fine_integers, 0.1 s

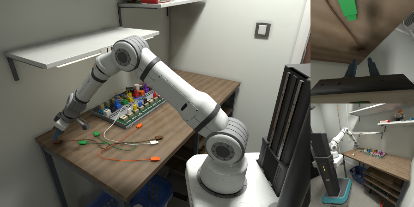R 739 -301 51, 61 -10 -79, 16 99 0, 31. Base. Camera 268 553 651, 1 -88 -47, -100 1 -4
73891,-30089,5128,1965,24726,-716,3057,0,0,0

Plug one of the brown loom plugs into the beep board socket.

74051,-30152,4235,1445,25290,-523,3057,-6,-1,4
